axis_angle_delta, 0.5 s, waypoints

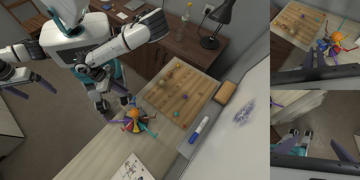R 283 -234 275, 0 0 -100, 0 -100 0, 128. L 325 181 203, 16 53 -83, 96 -29 0, 12. Base. Camera 636 200 785, -47 5 -88, 19 98 -5

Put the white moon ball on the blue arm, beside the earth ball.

right position: 0.0 0.0 0.0
left position: 2.9 0.6 -0.7; rotation: 0.17 -0.76 -0.63 0.1; gripper: 0.0
base: 0.0 0.0 0.0
